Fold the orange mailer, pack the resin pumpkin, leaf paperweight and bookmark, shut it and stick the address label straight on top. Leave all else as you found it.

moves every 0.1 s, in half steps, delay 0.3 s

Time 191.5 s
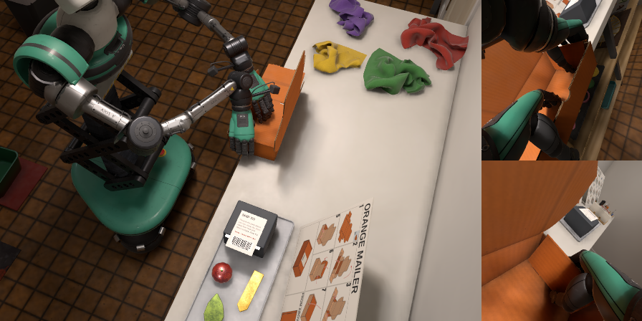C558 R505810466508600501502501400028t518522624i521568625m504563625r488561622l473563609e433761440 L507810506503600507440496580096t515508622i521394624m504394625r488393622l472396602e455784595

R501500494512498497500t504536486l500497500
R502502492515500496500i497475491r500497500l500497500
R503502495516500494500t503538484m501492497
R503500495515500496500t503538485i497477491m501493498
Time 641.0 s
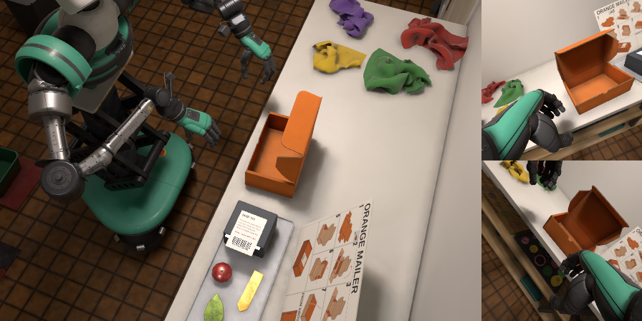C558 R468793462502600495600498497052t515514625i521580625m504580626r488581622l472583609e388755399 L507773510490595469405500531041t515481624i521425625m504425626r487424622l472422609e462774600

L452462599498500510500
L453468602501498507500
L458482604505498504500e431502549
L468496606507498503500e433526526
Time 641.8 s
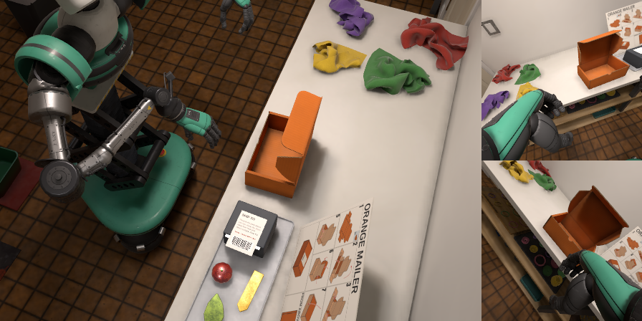C558 R468793463502600495600498497052t515514625i521580625m504580626r488581622l472583609e388755399 L490760551482592466404492528041t515481624i521425625m504425626r487424622l472422609e439771627

L527558594516498494500
L530560587514498493500
L522542557511500496500
L511518525505500498500
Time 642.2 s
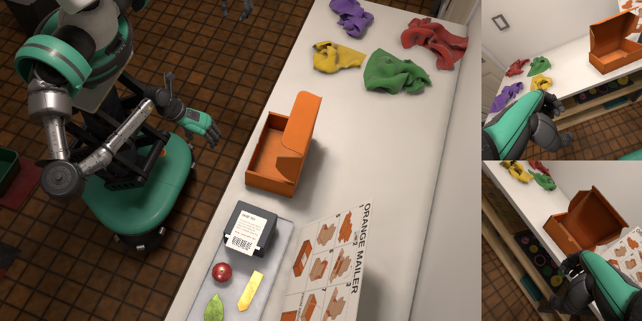C558 R468793462502600495600498497052t515514625i521580625m504580626r488581622l472583609e388754399 L491768572485595474404492526041t515481624i521425625m504425626r487424622l472422609e424777628

hold
hold
hold
hold
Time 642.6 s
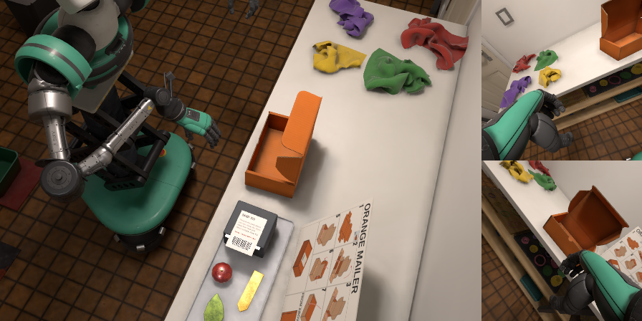C558 R468793463502600495600498497052t515514625i521580625m504580626r488581622l472583609e388754399 L496777584488597480404493525041t515481624i521425625m504425626r487424622l472422609e418781627

B502499499
B508496495
B516492488
B525488481
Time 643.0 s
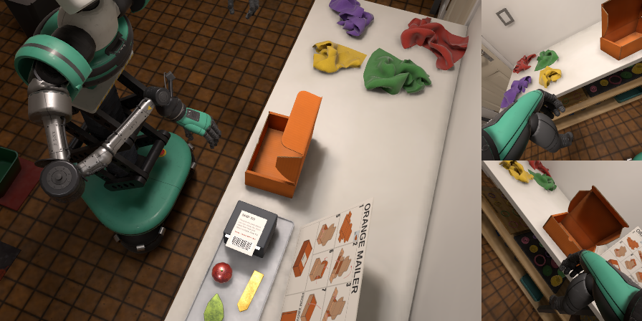C558 R468793463502600495600498497052t515514625i521580625m504580626r488581622l472583609e388754399 L496777584488597481403494525041t515481624i521425625m504425626r487424622l472422609e418781627

B532484477
B537481474
L501500498 B539480472
B538481472
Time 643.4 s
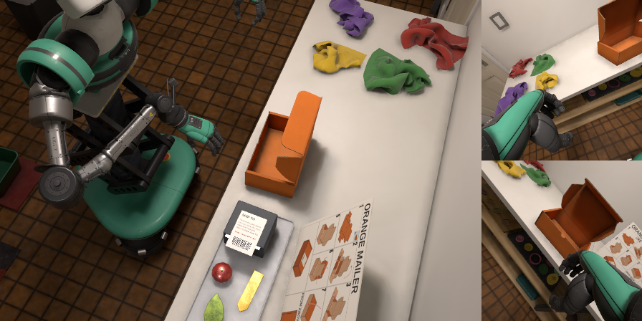C558 R471793453502600495600497493052t515514625i521580625m504580626r488581622l472583609e389754394 L503777574488597481404494529041t515481624i521425625m504425626r487424622l472422609e425781621

B535483474
B529486478
B522489484
B512494491
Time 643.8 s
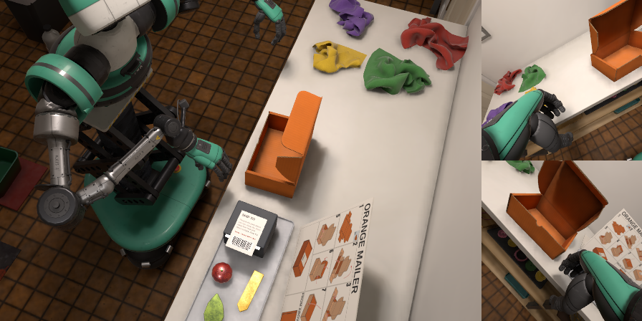C558 R478793433502600495599498485052t515514625i521580625m504580626r488581622l472583609e391754381 L519777551486597482407493536041t515481624i521425625m504425626r487424622l472422609e444781605

hold
hold
hold
hold
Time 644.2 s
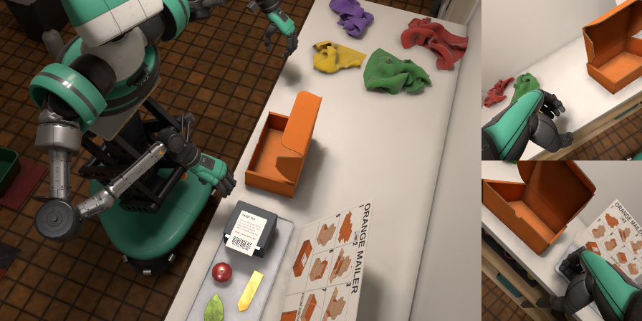C558 R481793423501600496598498481052t515514625i521580625m504580626r488581622l472583609e392754373 L526777539485597483409493540041t515481624i521425625m504425626r487424622l472422609e456781594

hold
hold
R499498502
hold
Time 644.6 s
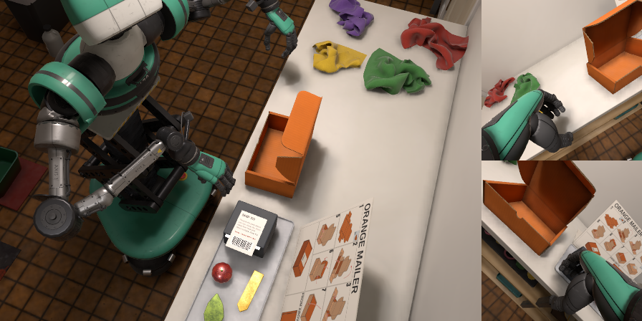C558 R480793423501600495598498481052t515514625i521580625m504580626r488581622l472583609e391754373 L526777539486597483409494540041t515481624i521425625m504425626r487424622l472422609e456781594

hold
hold
R503478460500506504500t500497500i500502500m500502500r500502500l500502500
R509456418500510509500t500492500i500507500m500507500r500507500l500506500
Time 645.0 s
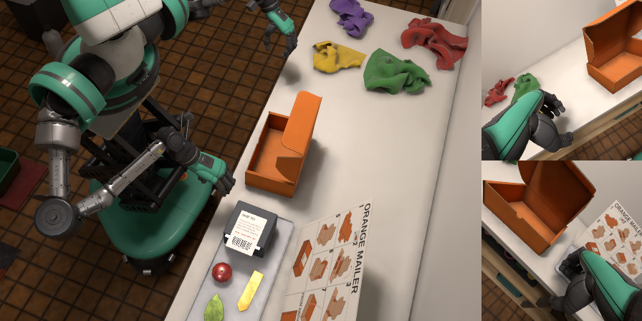C558 R480793424501600495598498482052t515514625i521580625m504580626r488581622l472583609e392754373 L526777540486597483409494540041t515481624i521425625m504425626r487424622l472422609e456781594

R518448396500512509500
R527454395498512508500
R534464394499512506500l500501500
R542472396499512506500
